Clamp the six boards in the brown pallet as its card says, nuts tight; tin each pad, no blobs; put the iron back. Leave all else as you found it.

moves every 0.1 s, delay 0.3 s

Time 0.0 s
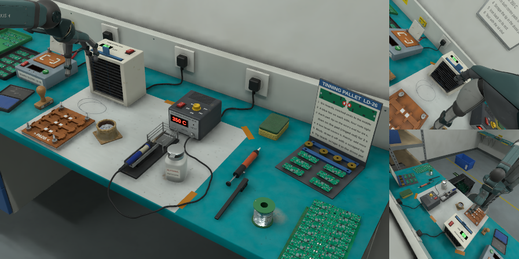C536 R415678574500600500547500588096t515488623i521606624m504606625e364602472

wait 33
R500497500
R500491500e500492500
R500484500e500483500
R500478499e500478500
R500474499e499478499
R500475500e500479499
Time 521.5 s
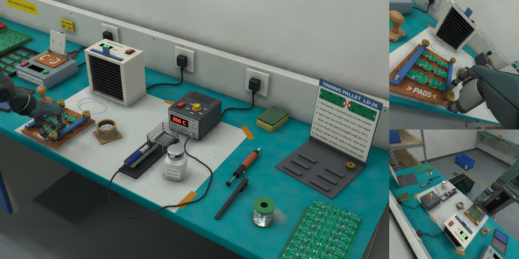C536 R396717538500600500581500558011t502528625i528564625m507545571e347583499

Rt507510499i494490498
Rt507505499i495493498
Rt508505500i495494498
Rt509504499i495494497
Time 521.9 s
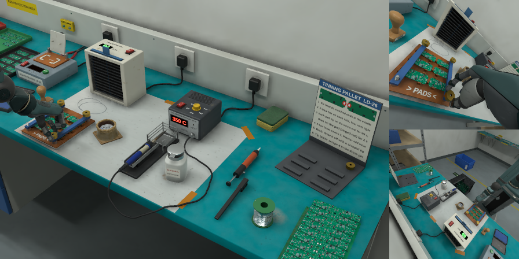C536 R396717538500600500581500558001t502535624i528558625m507545571e347583499

Rt510505499i495495497
Rt511505498i494494497
Rt511506498i494494497
Rt510507498i494493498
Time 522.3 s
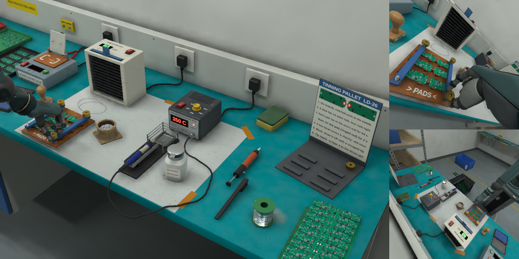C536 R396717538500600500581500558005t505533625i525560625m507545571e347583499

Rt509508498i495492498
hold
Rt503498500i498502500
Rt501495499i499505499
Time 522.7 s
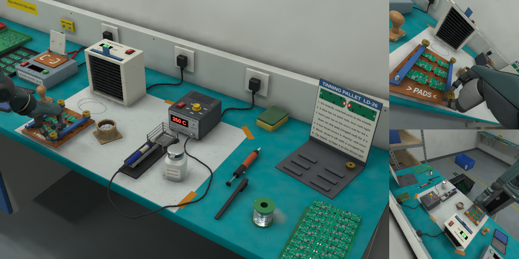C536 R396717538500600500581500558010t512530625i517563626m507545571e347583499

Rt499496499i501505499
Rt494498500i507502500
Rt488503500i512498500
Rt486507500i514494500
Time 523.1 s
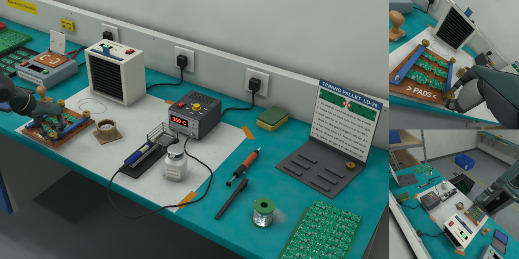C536 R396717538500600500581500558015t515526624i515567625m507545571e347583499

Rt490508500i510492500
Rt497508500i502492500
Rt504510499i496490498
Rt508510499i494490497
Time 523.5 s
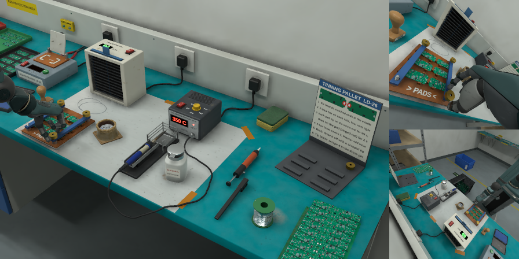C536 R396717538500600500581500558009t501530624i530563625m507545571e347583499

Rt508506500i495493498
Rt508504500
Rt508504499i495494498
Rt509504498i495494497
